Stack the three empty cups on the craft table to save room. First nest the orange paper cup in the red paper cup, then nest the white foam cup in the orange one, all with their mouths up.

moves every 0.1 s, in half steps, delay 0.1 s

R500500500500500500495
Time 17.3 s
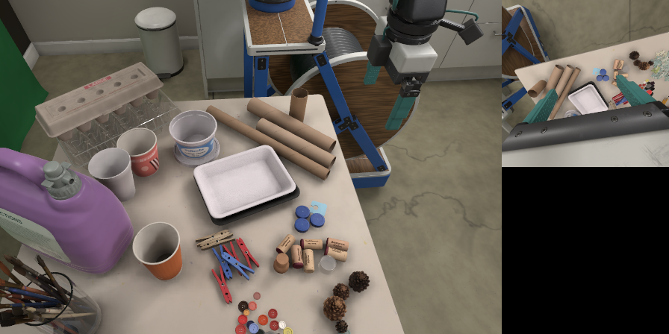C551 R557599365500600500509500400110

R491504496499502494500
R480508490495506485500
R471512485492510477500
R470514481491514471500
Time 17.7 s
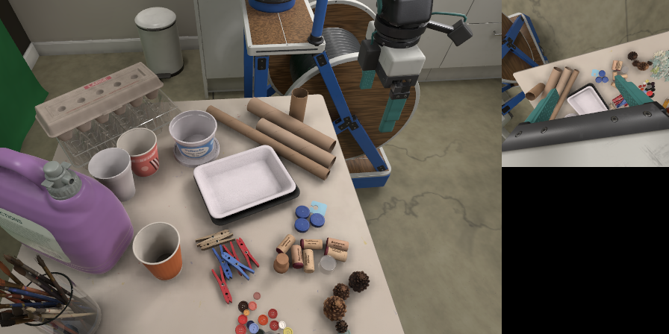C551 R554601363510599497504496400105

R468514480488516470500
R466512480487516472500
R466512482487518472500
R468512480487520472500
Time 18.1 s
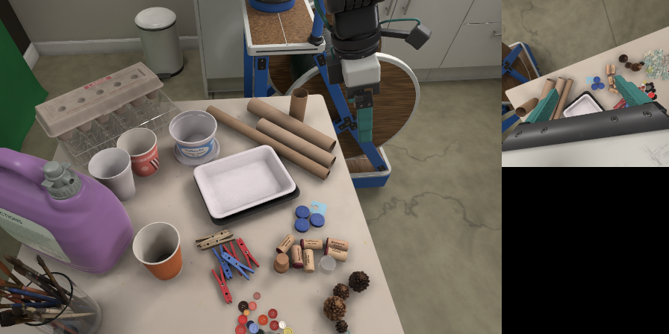C551 R547604359530594485490488401105

R468510480487522474500
R466512480487524476500
R464510480488526478500
R463510478486526480500
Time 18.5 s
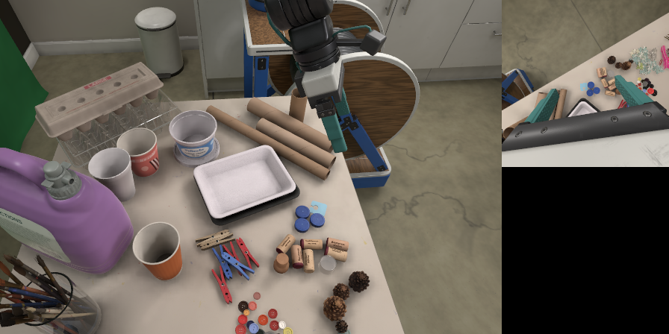C551 R539607354543585470469482407105

R461512479486528480500
R461512479487528482500
R459510477489530484500
R460512479489532486500
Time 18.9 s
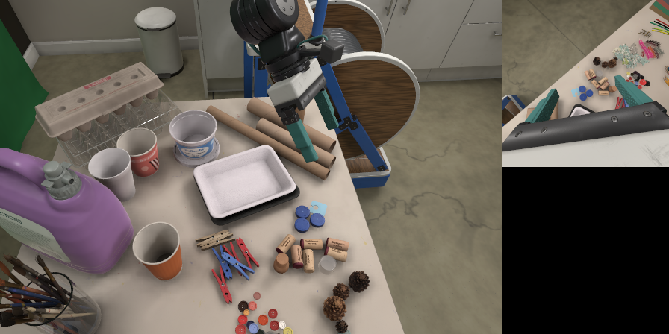C551 R530609349546575452447480418105

R458512479488532488500
R458512479488532488500
R457514477490532490500
R455514478492534491500
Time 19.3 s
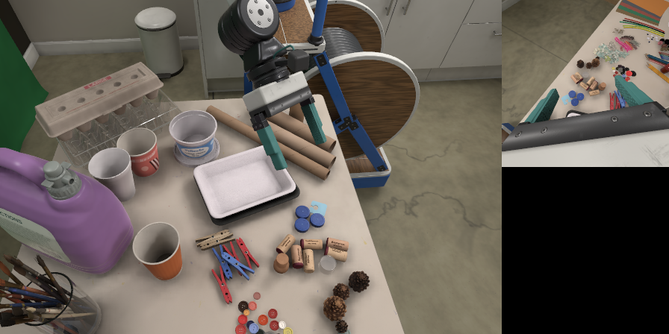C551 R521612344538566436427479435105

R456512480493534493500
R454514480493536493500
R454514480493536495500
R454514480495536497500
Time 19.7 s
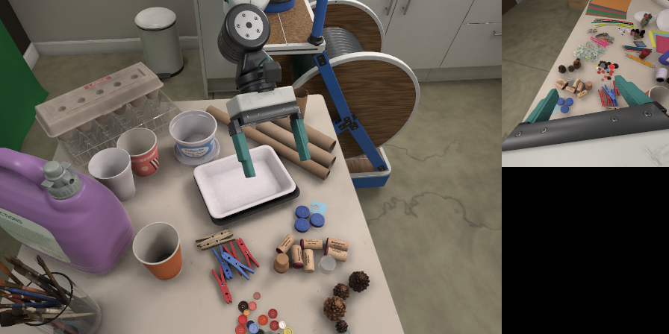C551 R510615340523561424411481458105

R452514482495536497500
R452516482495536497500
R452516482497536496500
R452516480499536496500
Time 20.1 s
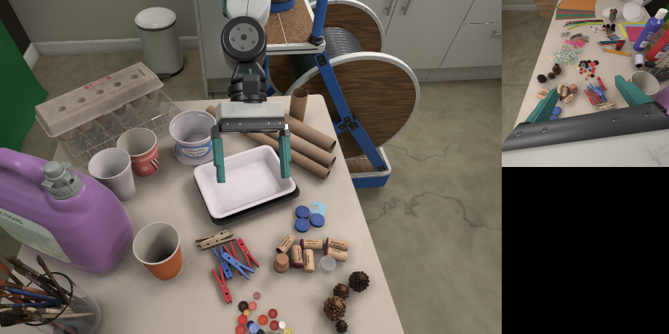C551 R500619336503559419403483484105

R450514483500536498500
R452514482500536498500
R452514482501536496500
R450516485503536495500
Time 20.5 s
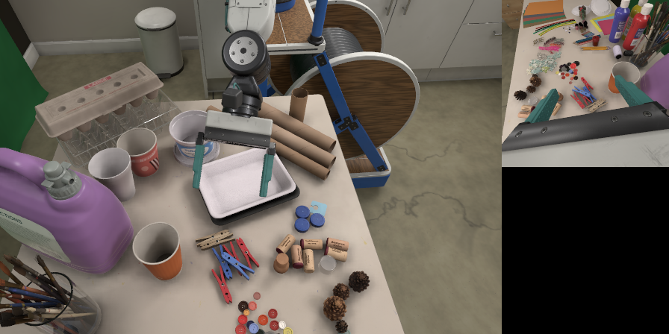C551 R489623332482559421402486511105

R450518485503536493500
R452516484503534493500
R452516484504534491500
R453516486504534491500
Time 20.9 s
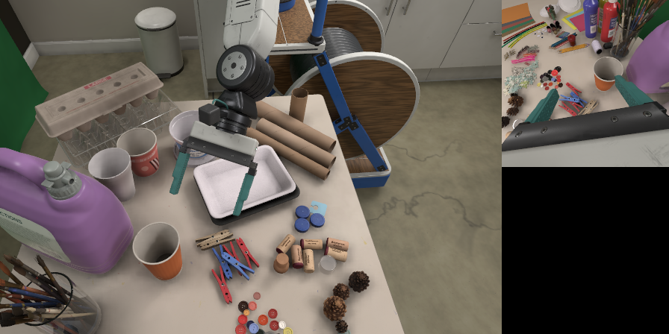C551 R478626329466563430407491536105

R453520486504534489500
R453518486504534487500
R455518488504530487500
R461516489502524487500
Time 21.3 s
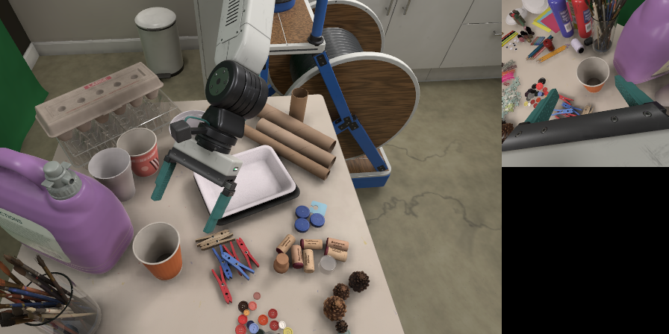C551 R468631326457569442419497558105

R474512491501514492500
R489504496500506498500
hold
R502498500500500500500
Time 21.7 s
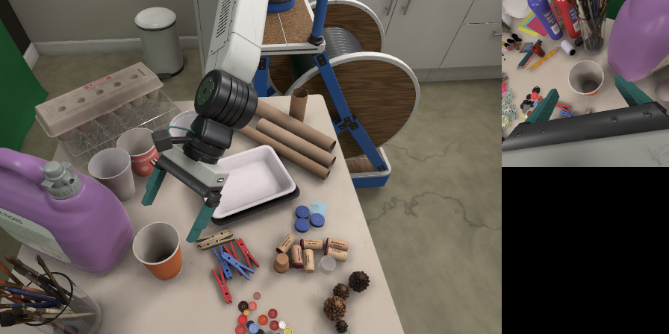C551 R464632325455571445423500563105

hold
R500498500500500500497
R495506495
R487518486
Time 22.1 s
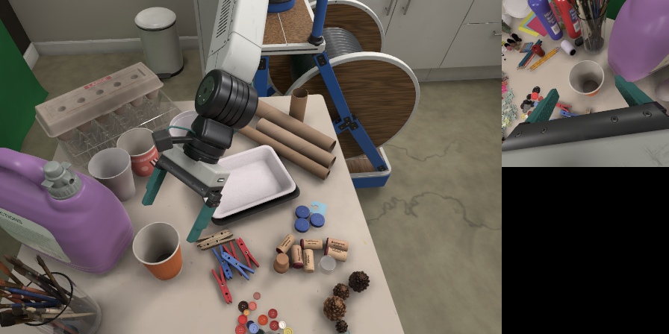C551 R464633324455571445423500563105

R480532477
R476536472500500500497
R477534474
R482526479500500500497
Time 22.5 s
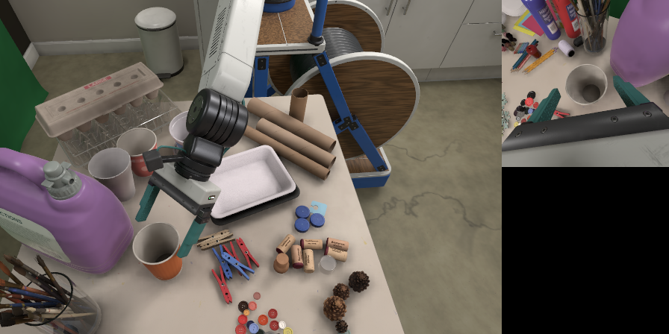C551 R459640319455571446423500563099

R492514487
R497504496498500500497
R500498500
R500500500500500502497
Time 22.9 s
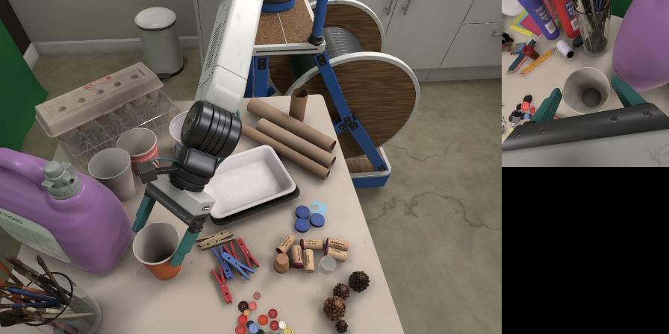C551 R458642317455571445423500564093

hold
R500498500500500500497
R500498500
R500500500500500500497
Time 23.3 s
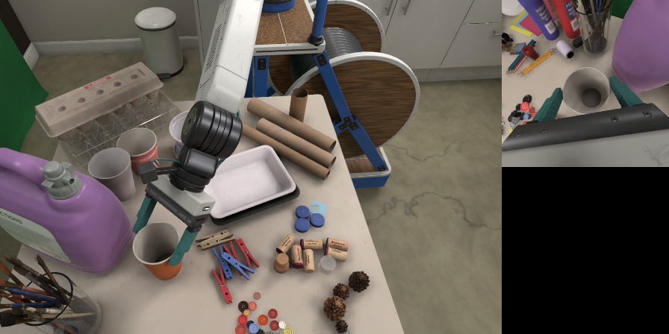C551 R458642317455571445423500563087

hold
R500500500500500500497
hold
R500500502500500500497
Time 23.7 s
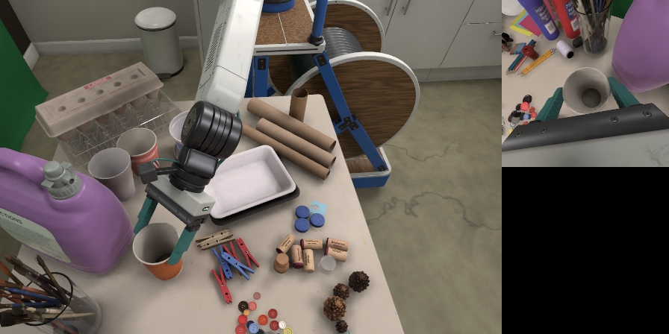C551 R458642317455571445423500563081

hold
R500500500500500500497
hold
hold
